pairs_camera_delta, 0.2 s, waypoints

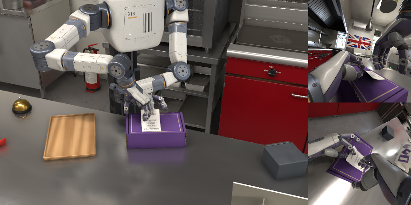R -73 43 1453, -25 83 49, 97 22 12, 58, tips 15 11 124, 21 83 126, 4 84 125, -13 84 121, -27 86 109. L -14 44 1518, 30 76 -58, -80 53 28, 23, tips 15 -43 122, 25 -56 126, 4 -106 125, -13 -107 122, -28 -104 102. Camera 921, 1 -86 -52

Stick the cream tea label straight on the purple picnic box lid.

R: position x=+25 y=+5 z=+10 rotation rx=-0.3 ry=+0.1 rz=-0.2 grip=+1 thumb thumb_x=+0 thumb_y=+0 thumb_z=+0 index index_x=+0 index_y=+0 index_z=-1 middle middle_x=+0 middle_y=-1 middle_z=+0 ring ring_x=+0 ring_y=+0 ring_z=+0 | L: position x=+0 y=+0 z=+1 rotation rx=+0.1 ry=+0.0 rz=+0.0 grip=-1 thumb thumb_x=+0 thumb_y=-1 thumb_z=+0 ring ring_x=+0 ring_y=+0 ring_z=+0 little little_x=+0 little_y=+0 little_z=+0
